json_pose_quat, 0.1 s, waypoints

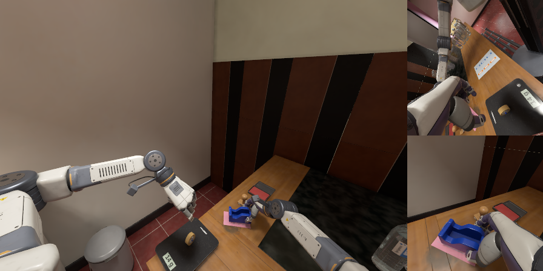R 678 141 44, -19 43 -89, 91 41 0, 46, tips 14 17 124, 21 77 125, 4 78 126, -13 78 121, -28 74 109. L 425 307 208, 25 -5 -97, 20 98 0, 30, tips 15 -16 125, 15 -78 126, 7 -44 74, -10 -41 66, -21 -39 59. Base. Camera 130 48 680, 79 48 -39, 52 -85 0
{"right": {"position": [0.678, 0.141, 0.044], "rotation": [0.201, -0.529, -0.814, -0.131], "gripper": 0.046, "thumb": [0.014, 0.017, 0.124], "index": [0.021, 0.077, 0.125], "middle": [0.004, 0.078, 0.126], "ring": [-0.013, 0.078, 0.121], "little": [-0.028, 0.074, 0.109]}, "left": {"position": [0.425, 0.307, 0.208], "rotation": [0.128, 0.097, 0.987, -0.013], "gripper": 0.030, "thumb": [0.015, -0.016, 0.125], "index": [0.015, -0.078, 0.126], "middle": [0.007, -0.044, 0.074], "ring": [-0.010, -0.041, 0.066], "little": [-0.021, -0.039, 0.059]}, "base": [0.000, 0.000, 0.000]}

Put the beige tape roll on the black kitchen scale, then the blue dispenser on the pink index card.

{"right": {"position": [0.675, 0.145, 0.043], "rotation": [0.202, -0.529, -0.814, -0.131], "gripper": 0.032, "thumb": [0.016, 0.048, 0.116], "index": [0.020, 0.061, 0.122], "middle": [0.005, 0.069, 0.124], "ring": [-0.013, 0.072, 0.121]}, "left": {"position": [0.425, 0.306, 0.207], "rotation": [0.131, 0.098, 0.986, -0.012], "gripper": 0.029, "thumb": [0.016, -0.016, 0.125], "middle": [0.007, -0.044, 0.075]}}
